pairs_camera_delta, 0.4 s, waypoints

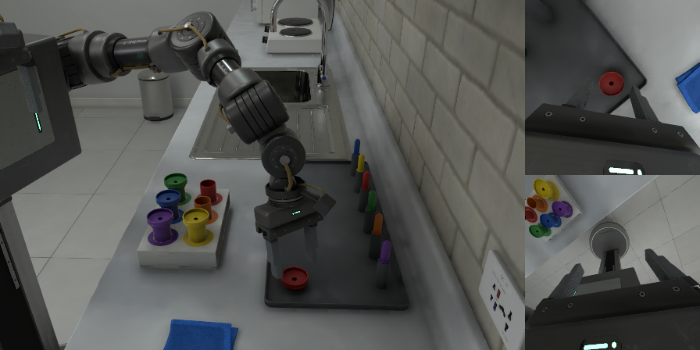R -383 -83 699, 2 87 49, -40 46 -80, 110. L 57 157 847, 12 94 33, -85 27 -45, 65. Base. Camera 606, -2 -87 -49

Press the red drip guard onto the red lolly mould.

R: position x=-1 y=-1 z=+1 | L: position x=+0 y=+4 z=+2 rotation rx=-0.1 ry=+0.1 rz=-0.3 | base forward=+0 left=+0 turn_left=+0.0
